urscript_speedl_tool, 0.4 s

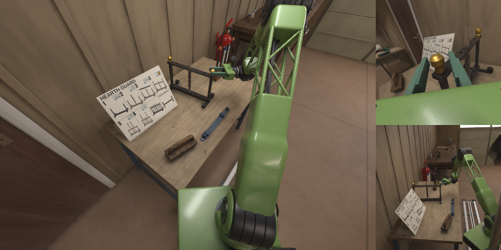R 141 490 813, -99 -10 -12, -12 -1 99, 44. Base. Camera 1487, 0 78 62, 100 0 0

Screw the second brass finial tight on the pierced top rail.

speedl(in_tool([-0.022, 0.000, 0.005, 0.05, -1.08, -0.18]), a=5)
rq_move(147)
set_base([0.000, 0.000, 0.000])
